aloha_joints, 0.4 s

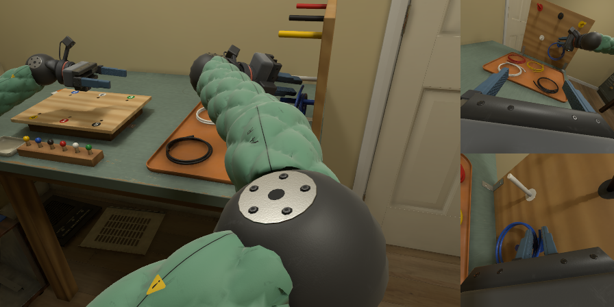R joints 104 -7 -98 76 -149 76 16, 909 363 1009, 96 5 -29, 29 -22 93, 19. L joints -46 59 67 113 -51 45 -42, 546 715 973, 87 -47 -12, -47 -88 9, 110. Torso joints 447. Camera 496 -267 1302, 31 78 -54, 92 -39 -3
[-0.798, 1.033, 1.178, 1.980, -0.895, 0.784, -0.735, 1.00, 1.810, -0.120, -1.713, 1.321, -2.597, 1.335, 0.287, 0.18, 0.447]

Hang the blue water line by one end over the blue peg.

[-0.798, 1.033, 1.178, 1.980, -0.895, 0.784, -0.734, 1.00, 1.839, -0.114, -1.690, 1.450, -2.580, 1.447, 0.328, 0.60, 0.447]
